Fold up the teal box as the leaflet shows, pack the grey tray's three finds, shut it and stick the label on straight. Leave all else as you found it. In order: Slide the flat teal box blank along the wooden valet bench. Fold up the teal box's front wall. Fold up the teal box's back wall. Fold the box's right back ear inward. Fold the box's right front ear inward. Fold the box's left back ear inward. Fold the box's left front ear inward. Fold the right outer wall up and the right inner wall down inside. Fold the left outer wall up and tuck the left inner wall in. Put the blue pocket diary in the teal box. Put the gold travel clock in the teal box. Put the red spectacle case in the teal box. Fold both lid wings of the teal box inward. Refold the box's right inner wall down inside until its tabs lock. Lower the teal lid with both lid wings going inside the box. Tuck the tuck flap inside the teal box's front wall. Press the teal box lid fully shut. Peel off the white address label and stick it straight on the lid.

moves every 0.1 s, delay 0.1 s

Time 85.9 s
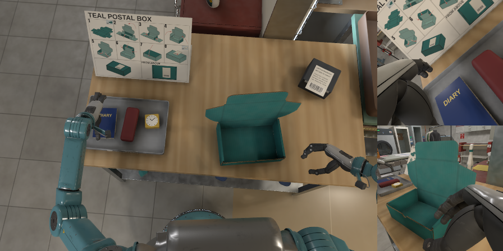C572 R601775305431570482466491594039t515520624i521574625m504574625e639745221 L417796352500600499497499400096t514536608i521371608m504371609e408761258

L499509501t501498502i500503502m500501501
L499519501t500492505i500507504m500504502
L499523501t500498502i500503502m500503502
L500521501t500496503i500503502m500502502
L500519500t500502498i500498499m500499500
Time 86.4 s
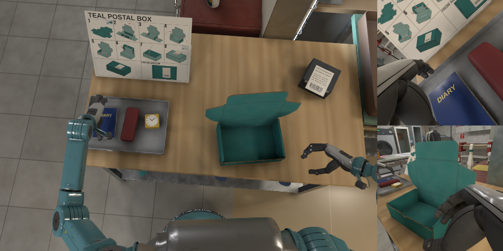C572 R601775305431570482466491594039t515520624i521574625m504574625e639745221 L416803353500600499497499400096t515531611i521376611m504374612e409762258

L500518500t500499500i500500501m500501500
L500512500t500493504i500505502m500503501
L500505500t500500501i500499500m500499500
Lt500498501i500502501m500501501
Lt500505497i500497499m500499500
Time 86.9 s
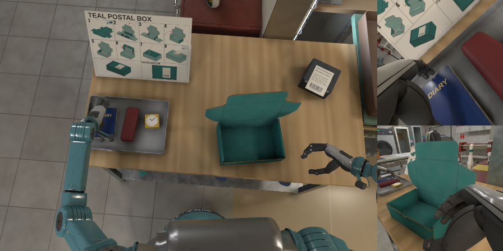C572 R601775305431570482466491594039t515520624i521574625m504574625e639745221 L416809353500600499497499400096t515529612i521376612m504375612e411764257

Lt500503499
hold
Lt500501500
L501499500
hold
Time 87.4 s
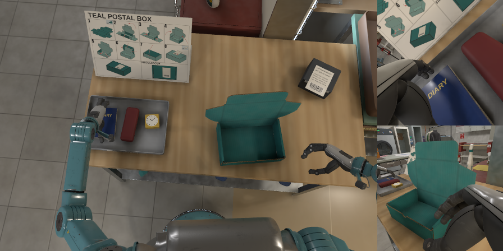C572 R601775305431570481466491594039t515520624i521574625m504574625e639745221 L417809353500600499497499400096t515531612i521376612m504375613e411764257

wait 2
Lt500495503i500505503m500504503
Li500505504m500504504
Lt500495503i500505504m500504504
Li500504503m500505504
Li500505504m500506504
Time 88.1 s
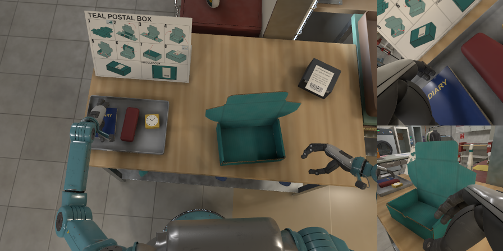C572 R601775305431570482466491594039t515520624i521574625m504574625e639745221 L417809353500600499497499400096t515527614i521380615m504379616e411764257

Lt500499501i500505504m500506504
Lt500498501i500505503m500505503
Lt500497502i500507504m500505503
Lt500496502i500503501m500505503
Lt500501500m500505503
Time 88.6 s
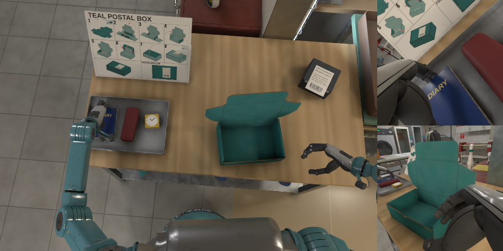C572 R601775305431570482466491594039t515520624i521574625m504574625e639745221 L417809353500600500497500400096t515524616i521386620m504387622e411764257

Lt500496502i500506502m500502500
Lt500489504i500510504m500504500
Lt500482506i500514505m500506500
hold
L500501500
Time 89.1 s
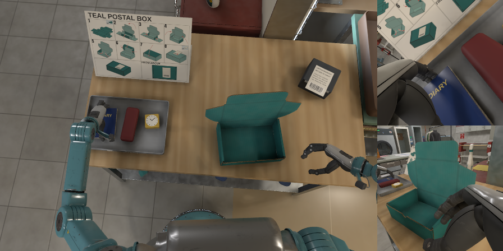C572 R601775305431570482466491594039t515520624i521574625m504574625e639745221 L417809353500600499497499400096t516523617i521387621m504388622e411764257

hold
Lt499484505
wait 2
L500496500
L501488500501501500500
L504470499501502500500
L510457497500504500500
L526462492500509500500
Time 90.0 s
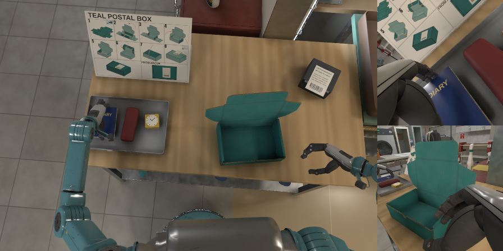C572 R601775305431570481466491594039t515520624i521574625m504574625e639745221 L418803352500600500496500400096t515522618i521387620m504387622e409763257

L543478486500515500500
L552490483500519500500
L555494483499520500500
L555495483499520500500t500486504m500507501
L555495483500520499500
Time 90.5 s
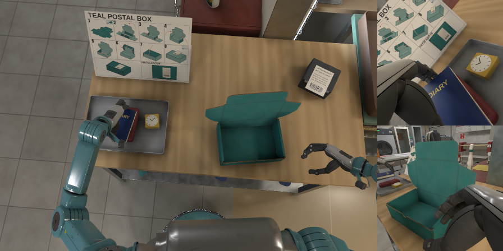C572 R601775305431570481466491594039t515520624i521574625m504574625e639745221 L439792346500600500470500405096t515522618i521387620m504387622e409763257

L554496482500520499500
L554495483500520500500
L555495483500519500500
L555495483499519499500
L554495483499520499500
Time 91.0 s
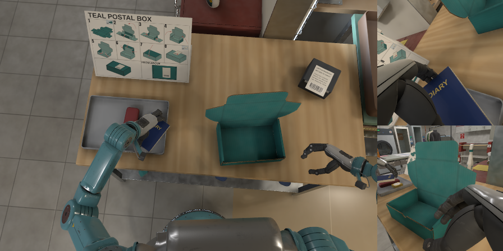C572 R601775305431570481466491594039t515520624i521574625m504574625e639745221 L468789336499600501438500421096t516522618i521387620m504387622e416765262

L554495483500520500500
L555495484500519500500
L555496487500518500500
L556496491500517499500
L556497494500516499500t499487504i499515505m501508502
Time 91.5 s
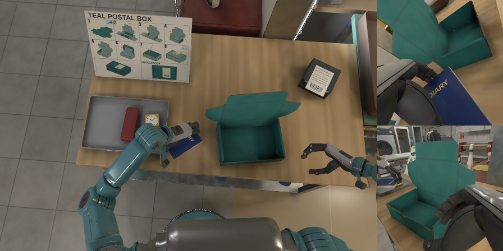C572 R601775305431570481466491594039t515520624i521574625m504574625e639745221 L499787327499600500413500450096t516522618i521387620m504387622e432766273

L557498498500515499500e534489526
L557499502500513500500e536485526
L556499507500511500500
L556500509500511499500
L557500509500511499500e543475521
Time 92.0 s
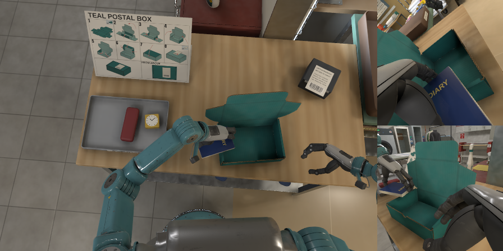C572 R601775305431570481466492594039t515520624i521574625m504574625e639745221 L526786327499600500404499471096t516522618i521387621m505387622e448761283

L557500510500510500500e541465523
L556500511500510500500e544458521
L552501511500509499500e547459513
L533500508501505499500e532474505
Le511491501
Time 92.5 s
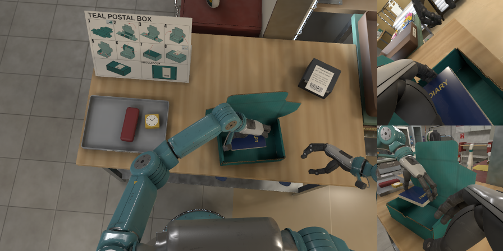C572 R601775305431570481466491594039t515520624i521574625m504574625e639745221 L556787332499600499400499491096t515522618i521387621m505387622e473743293

hold
hold
L501513500500500499500e500501500
L502527500e502500499
L501533500e504501498
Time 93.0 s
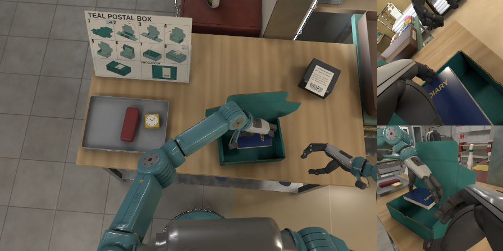C572 R601775305431570481466491594039t515520624i521574625m504574625e639745221 L559788333500600500400500492096t515522618i521387621m505387622e476740293

L500532500t499488504i499516505e506502498
L500530500e508502497
L500526501e509503496
L500521500e509504495
L500515499
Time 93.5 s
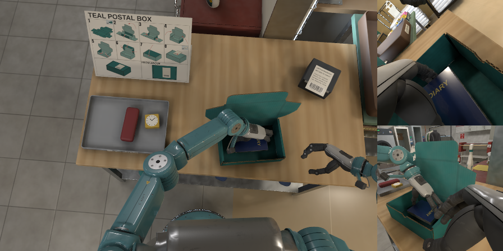C572 R601775305431570482466491594039t515520624i521574625m504574625e639745221 L559805333500600500400500492096t515523618i521388621m505388622e479741292

L500507500
hold
L500500500
hold
Lt501490504i499511504m500505501
Lt500497501i500504501m500502500
Lt500501500i500499500m500499500
Lt501501499i500499499m500498499
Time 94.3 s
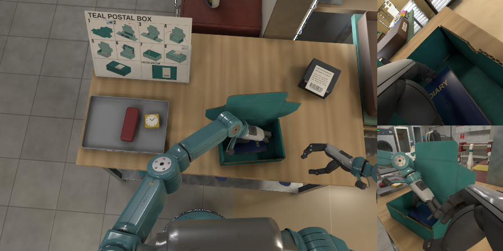C572 R601775305431570481466491594039t515520624i521574625m504574625e639745221 L559809333500600500400500492096t516523617i521387621m505387622e481742290

Lt502502499i500498499m500498499
Lt503502498i500498498m500498498
Lt502503498i500497498m500497498
Lt498502498m500497498
L500499500t497499500i500497498m500497498
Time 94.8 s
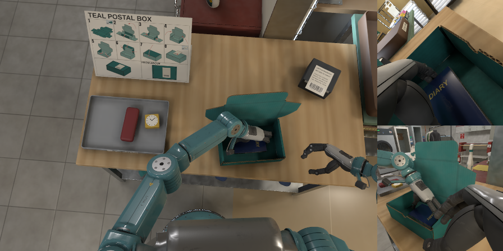C572 R601775305431570482466491594039t515520624i521574625m504574625e639745221 L559809333500600500400500492096t518527615i521384618m505384620e481743290

L500490500t497497501
L500479500i500499499
L500466501
L500458501
L500453501e487472515
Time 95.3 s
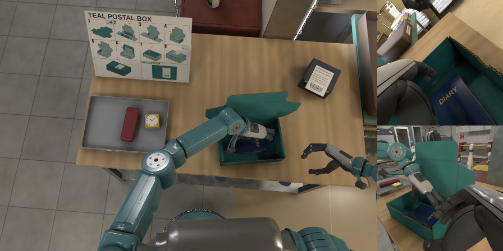C572 R601775305431570481466491594039t515520624i521574625m504574625e639745221 L559798333500600500400500492096t515524616i522382617m505382618e478740293

L500456500e489470514
L499473500
L500490499
hold
hold
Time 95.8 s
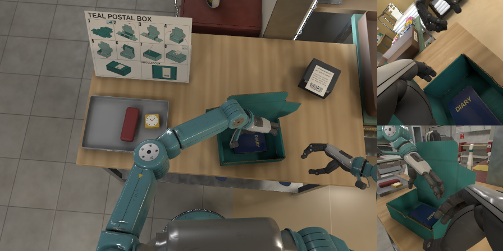C572 R601775305431570482466491594039t515520624i521574625m504574625e639745221 L559784333500600500400500492096t515524616i522382617m505381618e473730298

L480497496502500500500t500499501i500504502m499503502
L460494491504500501500t500492505i500509506m499509506
L447495488504500501500t500488507i500512507m500513507
L446499487504501500500i500512506m500513505
L446501488505501500500i500514504m500513502e439498495
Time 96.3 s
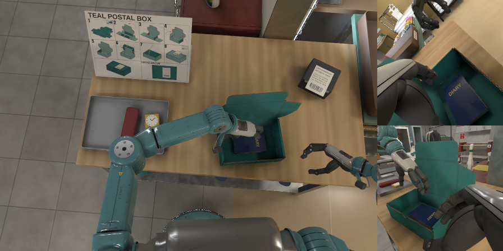C572 R601775305431570481466491594039t515520624i521574625m504574625e639745221 L543782330500600505400500492096t515516621i521391623m504391624e456730301

L445502489505500501500t501492503i500511502m500511501
L444502492504500501500t500488502i500509501m500512500
L444504496504500501500i500510500m500510500
L445505504504500501500t500491500i500504500m500504500
L447507510504501501500i500504500m500503500
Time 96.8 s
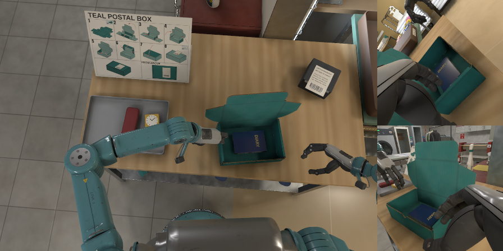C572 R601775305431570482466491594039t515520624i521574625m504574625e639745221 L511783327499599516400500492077t515501625i521409626m504409625e421729293

L449508517503501500500t500497500i500502500e467497481
L451509522503500500500i500499500m500500499e473497483
L452510526503500501500t500495500i500502500m500502500
L453511528504500501500t500499500i500501500m500501500
L454511529504500501500t500497500m500502500
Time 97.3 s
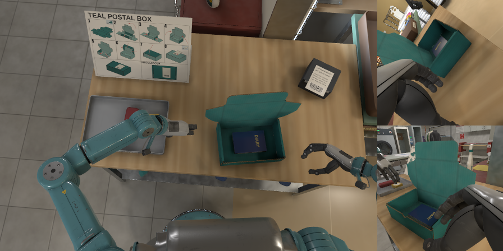C572 R601775305431570482466491594039t515520624i521574625m504574625e639745221 L488787337499598521400500493071t515496625i521410626m504411625e409729285

L454510528504500501500t500491500i500507500m500504500
L454511528503500501500t500498500i500501500m500501500
L457510527503500500500t500501500i500499500m500499501
L473506517m500498500
L490502506
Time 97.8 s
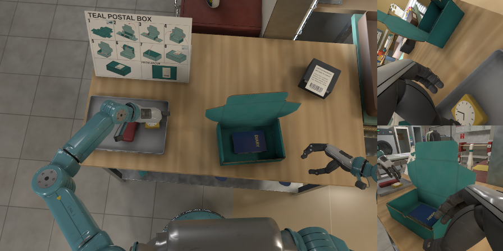C572 R601775305431570482466491594039t515520624i521574625m504574625e639745221 L464793352499596527400501493066t515493625i521412626m504412626e405732281

L499500500501500501500
hold
hold
L501511501
L501522501e506507502
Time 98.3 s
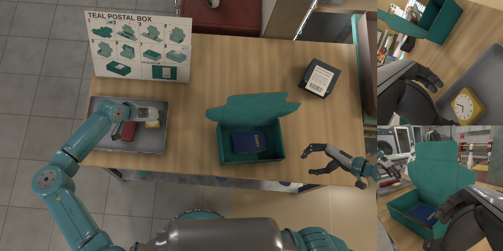C572 R601775305431570481466491594039t515520624i521574625m504574625e639745221 L463793353498596528400500493068t515495625i521411626m504412625e405732280

L500525501
L499521501
L500520500
L500517500
L500511500
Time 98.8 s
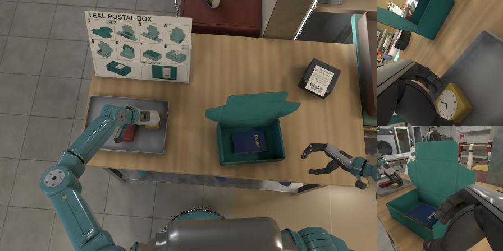C572 R601775305431570481466491594039t515520624i521574625m504574625e639745221 L463806353498596527400500493068t515495625i521411626m504412625e409738281

hold
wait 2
Lt500496500i500504500m500505500
hold
Lm500505500
Lt500497500i500504500m500505500
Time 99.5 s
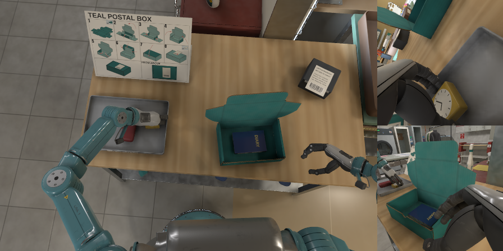C572 R601775305431570481466491594039t515520624i521574625m504574625e639745221 L463807353498596528400500493063t515492625i521414626m504415625e409739281

Lt500497500i500504500m500505500
Lt500497500i500504500m500505500
Lt500497500i500505500m500505500
Lt500501500i500505500m499500500
Li500505500m500499500
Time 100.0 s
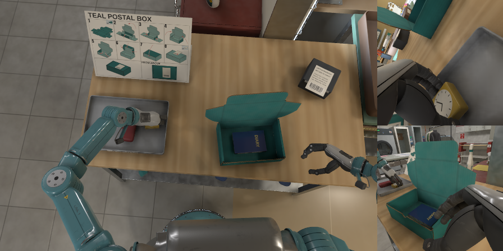C572 R601775305431570482466491594039t515520624i521574625m504574625e639745221 L463807353498596528400500493054t515489625i521420626m504421625e409739281

Lt500497500i500502500m500501500
Lt501489499i500505499m500504499
Lt501481498i499509499m500507499
Lt501480497i499511498
Lt501480498i499513498m500508499
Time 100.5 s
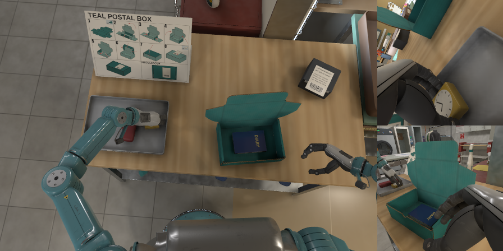C572 R601775305431570481466491594039t515520624i521574625m504574625e639745221 L463807353498596528400500493051t515488624i521422626m504422625e409739281

Lt501480497
hold
Li500513498m501508498
L500497500
L500493500
L501480499
L504462497
